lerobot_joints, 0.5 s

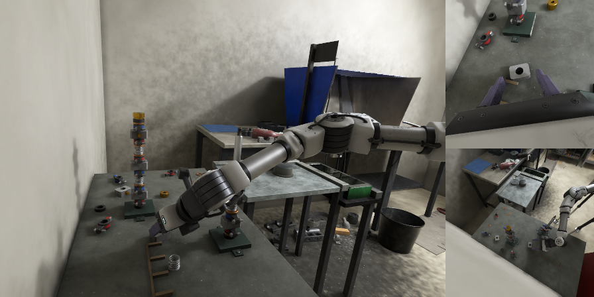R joints 12 90 -109 65 -129 73 97, 974 128 810, 61 -36 -71, -51 -86 0, 65. Torso joints 604. Base. Camera 724 634 1167, 22 -94 -25, -97 -25 8
{"j1.pos": 12.1, "j2.pos": 89.6, "j3.pos": -108.6, "j4.pos": 65.4, "j5.pos": -129.4, "j6.pos": 73.0, "j7.pos": 97.2, "grip.pos": 60, "t1.pos": 603.5, "forward.pos": 0.0, "left.pos": 0.0, "turn_left.pos": 0.0}

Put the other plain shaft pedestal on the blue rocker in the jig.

{"j1.pos": 10.1, "j2.pos": 87.0, "j3.pos": -109.1, "j4.pos": 58.0, "j5.pos": -129.8, "j6.pos": 69.3, "j7.pos": 94.7, "grip.pos": 60, "t1.pos": 603.6, "forward.pos": 0.0, "left.pos": 0.0, "turn_left.pos": 0.0}
